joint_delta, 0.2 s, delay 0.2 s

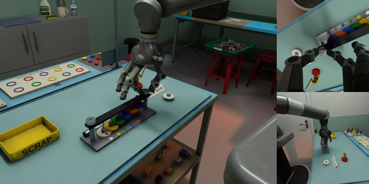R joints 55 62 80 109 -91 86 -48, 571 0 115, 0 1 -100, 34 94 1, 22, tips 0 -24 175, 30 95 176, 0 21 177, -30 95 176. Torso joints 733. Base. Camera 34 471 493, 68 -55 -49, -62 -79 3

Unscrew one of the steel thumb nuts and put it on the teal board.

R500498497501500497046485t500511496i500500500m500484495r500500500 B500500500
